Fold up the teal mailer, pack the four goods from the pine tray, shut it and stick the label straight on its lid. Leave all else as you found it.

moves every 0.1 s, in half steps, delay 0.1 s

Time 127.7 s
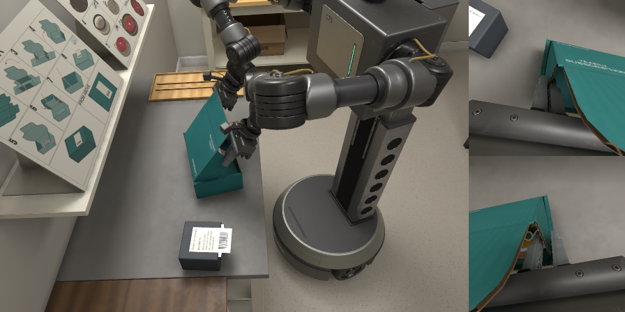C548 R460701480446583486473499596015e466601520 L474701425445582486478501597002e510609385

R530430528503504485500 L504510500498500505500
R514428540503512474506 L507518501496500513500
R506440538494546465500 L509522504495500516500e482514545
R509462527485584465505 L505520506497500515500e482508549
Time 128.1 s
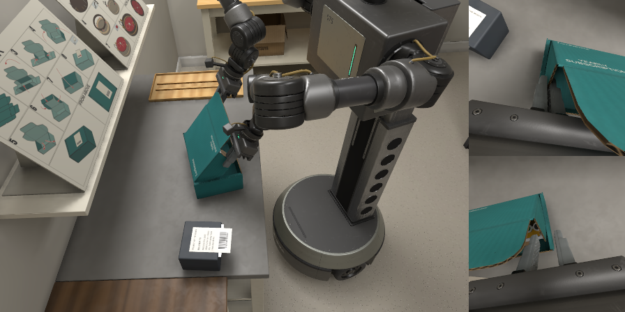C548 R465689484452587489476499597026e469589527 L475703424441579485478502597002e509610388

R516470510480608465500 L504514503498500510500
R521472501481612467506 L504508498
R520472499481614467500e503490532
R517472503481614467506e499496543
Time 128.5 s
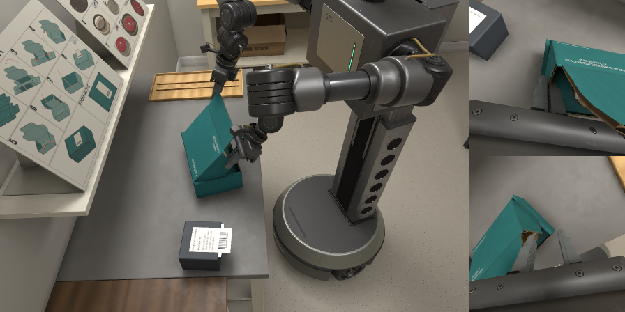C548 R468683488471596502539510591037e471582533 L475705425435574483476501597002e507611394

R518472504478614466500e496504554
R517474503482606469500e492510560
R513484498489570479500e494510541
R505494497495530491500
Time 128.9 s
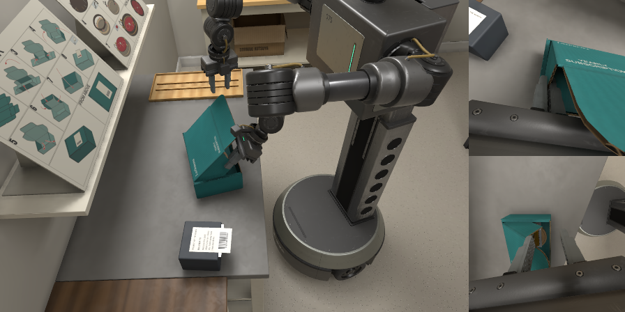C548 R471677489496600502593503537043e470582543 L475705425435574483477502597002e506611395

hold
R500500500
hold
R503502471500498500497
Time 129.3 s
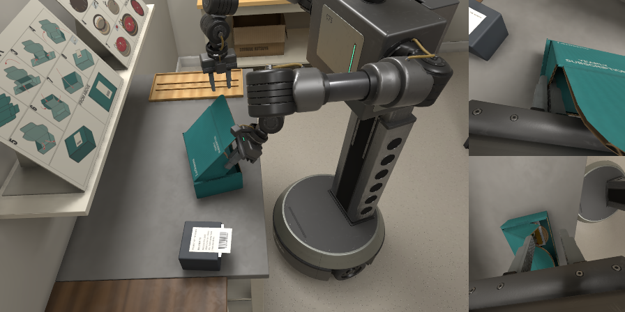C548 R472676488500600500597500524043e470583545 L475705425435574483477502597002e506611395

R514502417500498500497
R524504371
R532506351e518506359
R527514376500500500488e522510379
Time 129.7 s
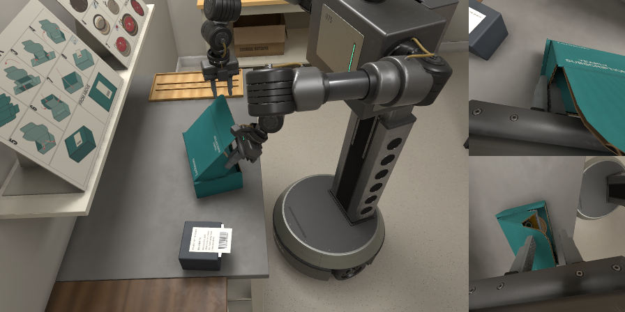C548 R475677472500600500597500525040e471584525 L475705425435574483477502597002e506611395

R510526423
R497528468 L500502500502500499513
R494518492 L499502503
hold
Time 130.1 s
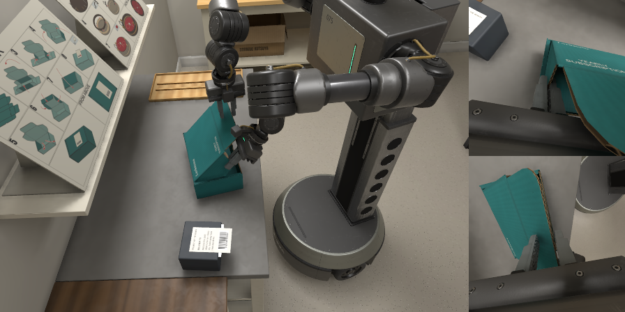C548 R478681457500600501597500525028e473587514 L476705425435574483478502597002e506611395

hold
hold
hold
L512488505e498474523
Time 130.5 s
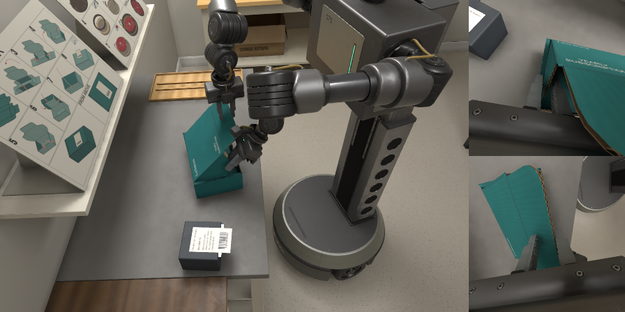C548 R477681457500600500597500525028e473587514 L476706425435574484478501597015e507612394

L535464511e499434559
L548452493502500495495e511418535
L546456454507496487500e535432437
R513516503500500500504 L534474416514494475485e569454340
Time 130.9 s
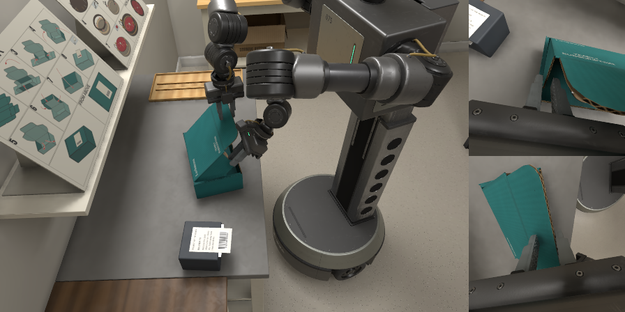C548 R477681458500600500597500525028e473587514 L482699425437576484478501597015e509599396

R536542504 L522492397521496467500e602482285
R551566508502500499507 L492506414525502456500e605504313
R553578511 L451514453528504445500e566518391
R547584514499500498503 L418516501526506444500
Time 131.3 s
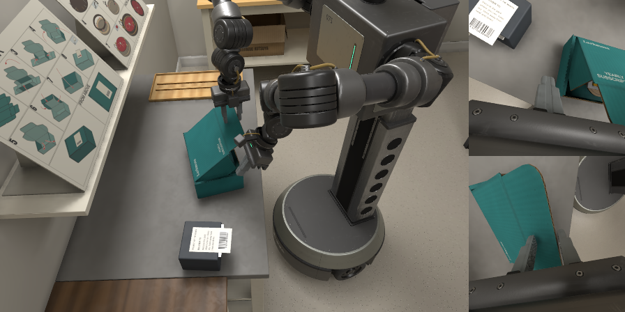C548 R483688459500600500597500525036e471591513 L485698409453588492475495597000e523597368

R539586516 L405518543522506455500
R530590514 L406524570519506466500
R521592510 L412526583514504475500
R515572503e497552481 L424526593511502481500
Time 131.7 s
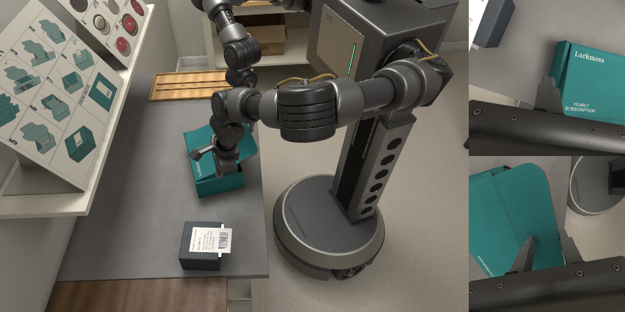C548 R491705461500600500597500525040e469604509 L468702414484598508476488596000e519603371

R510540502e502528486 L435528607509502487500
Re502508495 L448534605507500492500
L459540588504500496500
L473536558504500498500
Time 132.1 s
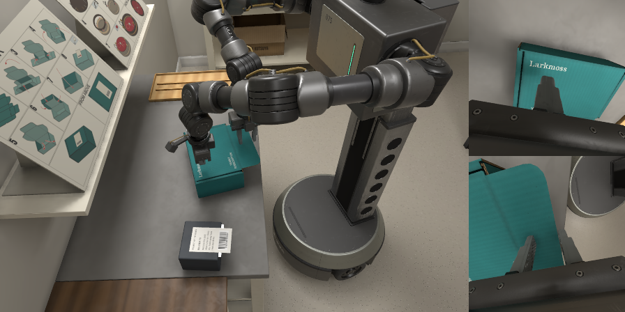C548 R492714461500600500597500525039e468611506 L455707434495599515476484596000e507612393

L487520527
R499500498500500500503
hold
hold
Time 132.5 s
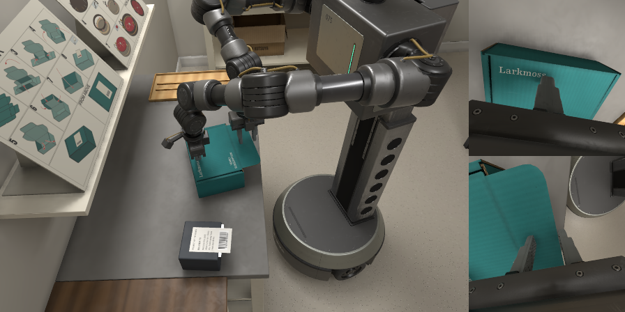C548 R493714462500600500597500525038e468611506 L451712441496598517476483595000e504617401

hold
hold
hold
L504512504500498500500
R500498500 L508524507
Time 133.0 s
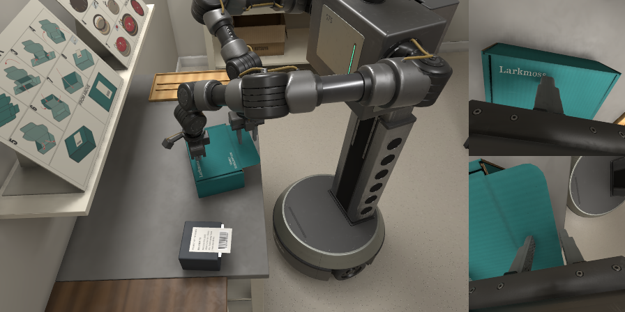C548 R493714461500600500597500525041e468611507 L451712441495598517476483595000e504618401

R500486500 L508526507
R500474500501494502489 L504518503
R499478503501458511500
R497492504502418521479 L504514503
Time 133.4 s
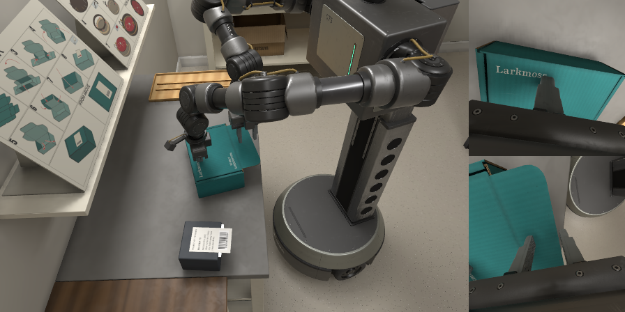C548 R493712461500600500597500526042e469609507 L452715442495598517475483595000e504619401

R498504501501394529500e520478465
R497506499501388529484
R499506498501386529500e512486480
R497504499501386529490
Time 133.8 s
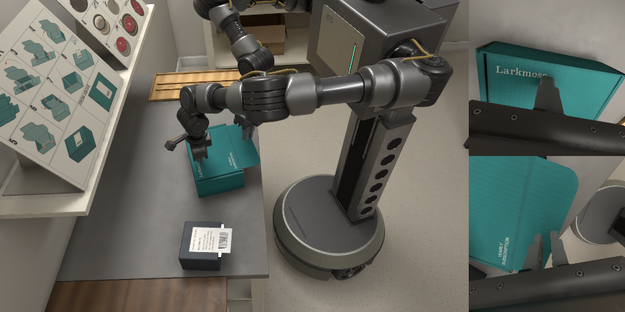C548 R493711462483598494553515583010e472604500 L452715442495598517475483595000e504619401

R499504498499388530500
R502508499500396527500e492510511 L504514503501500497500
R507528501500430518500
R513550503500470509500
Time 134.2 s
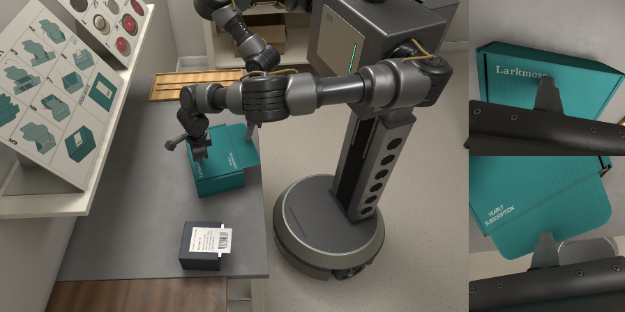C548 R493712462475594479488518598000e472605501 L452715442495598517475483595000e504619401

R514562502
R513564503
R507562501501500497500e491570505
R500556500e485574519
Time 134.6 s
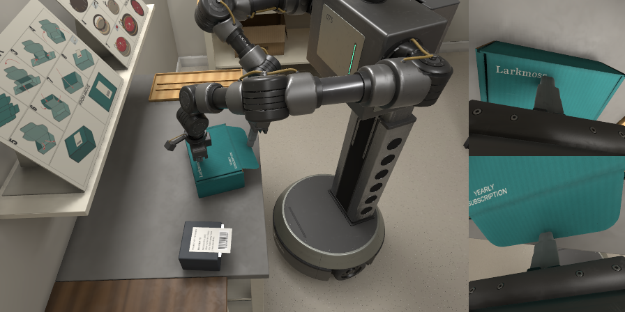C548 R495722462473593476474517595000e471615499 L452715442495598517475483595000e504619401

R496538500e486554521
Re492524511
hold
hold
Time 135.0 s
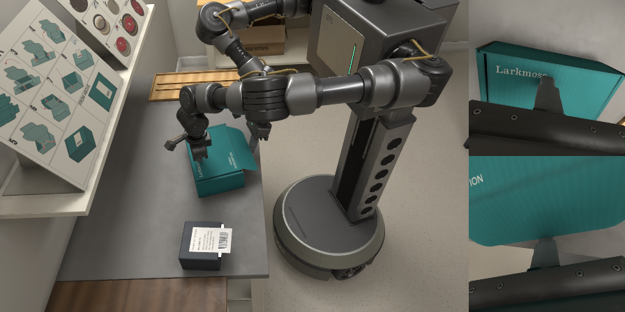C548 R495729462474594476474517595000e469625501 L452715442495598517475483595000e504619401

hold
R490496498 L504512503
R485488497 L505510502
R479480495 L505506502
